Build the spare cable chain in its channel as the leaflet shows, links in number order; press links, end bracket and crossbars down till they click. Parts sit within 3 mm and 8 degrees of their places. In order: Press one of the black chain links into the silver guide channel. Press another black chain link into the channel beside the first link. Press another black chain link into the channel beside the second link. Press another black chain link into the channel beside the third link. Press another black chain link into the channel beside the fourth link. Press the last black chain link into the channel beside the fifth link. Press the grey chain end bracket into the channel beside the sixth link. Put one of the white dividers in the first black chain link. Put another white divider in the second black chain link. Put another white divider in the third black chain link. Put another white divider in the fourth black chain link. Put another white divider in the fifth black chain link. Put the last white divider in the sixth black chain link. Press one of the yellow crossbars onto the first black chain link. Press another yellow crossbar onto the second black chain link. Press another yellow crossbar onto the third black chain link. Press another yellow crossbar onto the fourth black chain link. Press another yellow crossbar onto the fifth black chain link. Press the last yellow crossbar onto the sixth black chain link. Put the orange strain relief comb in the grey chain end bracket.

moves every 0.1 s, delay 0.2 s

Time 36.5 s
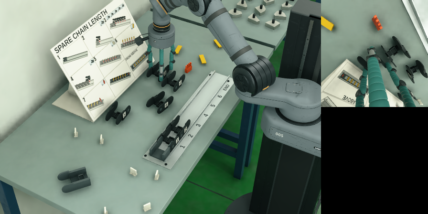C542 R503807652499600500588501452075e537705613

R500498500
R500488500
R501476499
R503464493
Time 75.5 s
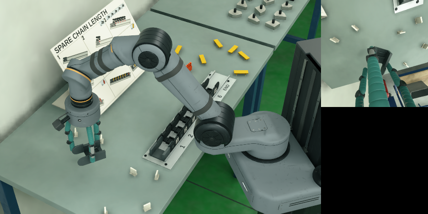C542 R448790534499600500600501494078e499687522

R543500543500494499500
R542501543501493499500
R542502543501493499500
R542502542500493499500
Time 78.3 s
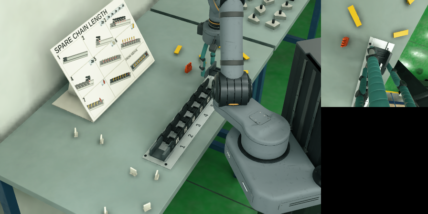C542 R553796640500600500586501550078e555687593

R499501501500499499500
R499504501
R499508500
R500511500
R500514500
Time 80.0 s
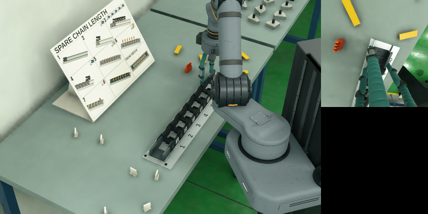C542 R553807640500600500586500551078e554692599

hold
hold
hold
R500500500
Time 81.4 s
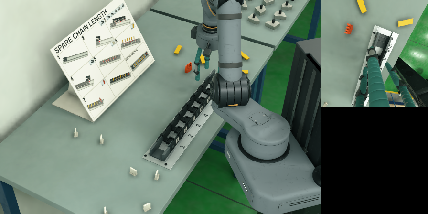C542 R545793628500600501585500552071e551681582

R469499446498499500467
R468500447498499500500
R468501448
R468501447499499500500
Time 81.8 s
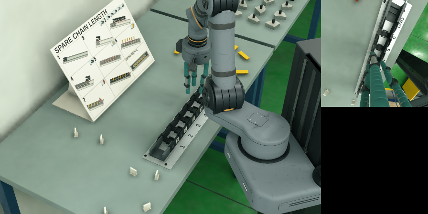C542 R531791605500600501585500553035e544676564

R469501447499499500500
R469501448499499500500e484498462
R469502448499498500500e481500460
R468503447e482502460
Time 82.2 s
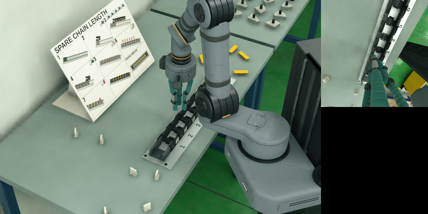C542 R518792581500600501584499554020e538674546

R468502447e484503460
R469502447499499500500e485504461
R469503448499498501500e488504465
R469503447
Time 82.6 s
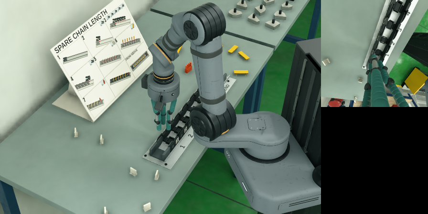C542 R504793558501600500583499555020e530675528

R469503447
R469503448500499500500
R468503448500498501500
R468503447499498501500
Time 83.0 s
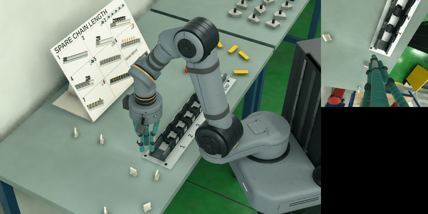C542 R491794535500600500582500557020e524677514

R469504447
R468505448499499501500
R468505448
R470506450499499501500
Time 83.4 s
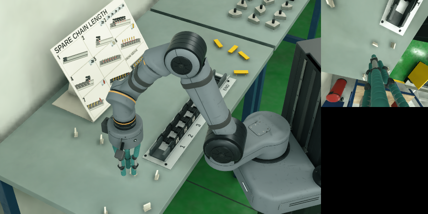C542 R477796512501600500581499558020e517680503

R477508461
R484508473
R490505486499499502500
R495502495
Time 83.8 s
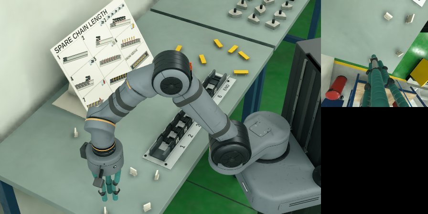C542 R465799491501600500581499559020e509686492

R499500499
hold
hold
hold
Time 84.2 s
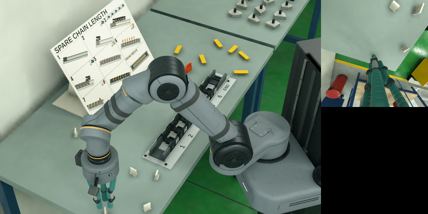C542 R462800487500600500581500559020e507687490

R499508502
R498515503
R498517502
R500514500500500500480
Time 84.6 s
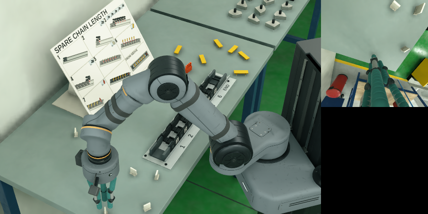C542 R462801487500600500580501559020e506688491

R501508499
hold
hold
hold
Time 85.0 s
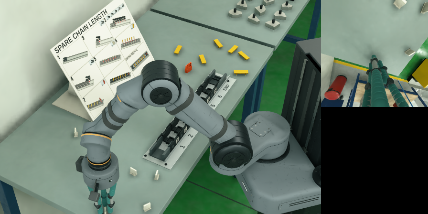C542 R462807488500600500580500559015e503691491

hold
hold
hold
R500498501
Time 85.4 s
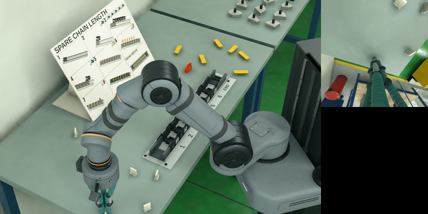C542 R462807488500600500580500559006e503691491

R500488501
R501476502500501500500
R506465509500504499500
R513460519500506499500
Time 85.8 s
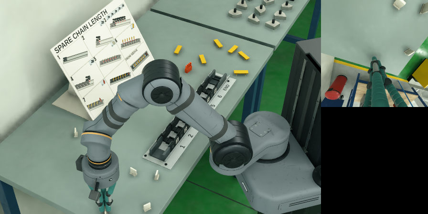C542 R462805488500600500581501559006e504689491

R522467532500508499500
R528478541500510499500
R531487545500511499500
R532493548501511498500
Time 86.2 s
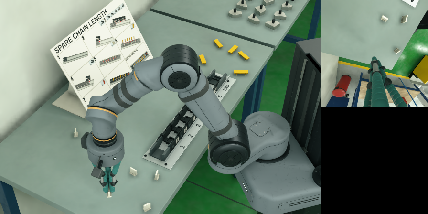C542 R467789496499600499585501552006e516681496

R533497548501512498500
R533499548500512498500
R533501548500512499500
R532503548501512499500
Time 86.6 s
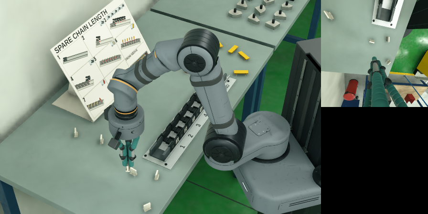C542 R481785516499600499593501537006e527676504

R533505548501512498500
R533506548501511498500
R533507548500511499500
R532510546500510499500
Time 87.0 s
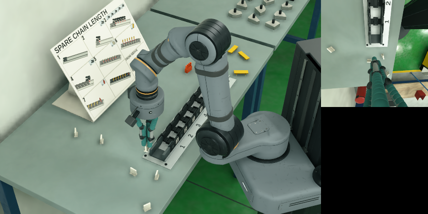C542 R495786537499600499598501520006e532675512

R530517543501509499500
R526524538501507499500e492508533
R515526523501505499500
R505524507
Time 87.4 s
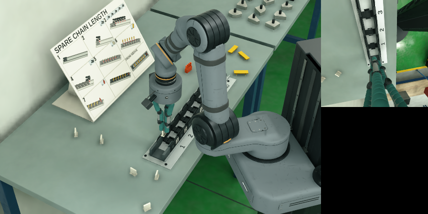C542 R508791557500600498600500505006e532675524

R501515500
R500507499
hold
hold
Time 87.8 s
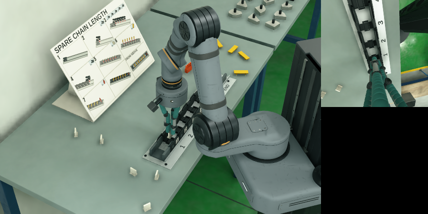C542 R512801563501600499600499501005e528679534

hold
R500504501499502501500
R500508501499503501500
R500508500499502501500e499505504
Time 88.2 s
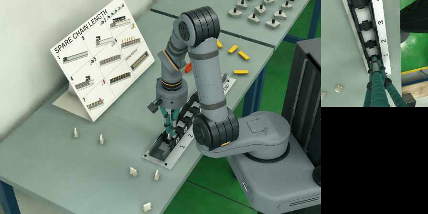C542 R512801563500600499600500500005e528679534

R500506500
R500505499
R500505500
R500505500
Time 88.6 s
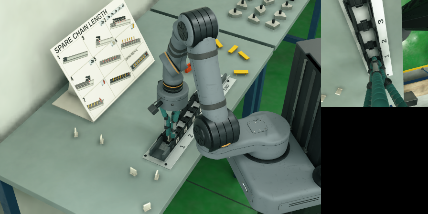C542 R512805563499600498600501498005e527681536

R500504500
R500503500
R500502500
hold
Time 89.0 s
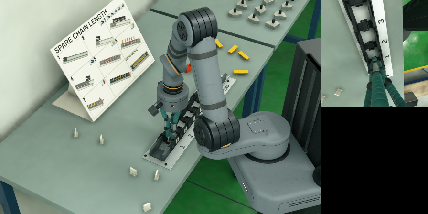C542 R512805563499600498600501498005e527681537

hold
R500502500500500500510
R500502500500500500505
R500501500
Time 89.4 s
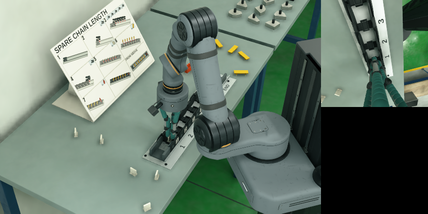C542 R512805563499600498600501498006e527681537

hold
R500493500
R500483500500501500500
R498475491500502500509
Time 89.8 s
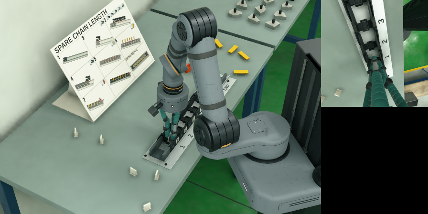C542 R512805563499600498600501498011e527681537

R494471476500505500500
R490476461500507499500
R488487451500509499500
R487496447500510500500e508499459
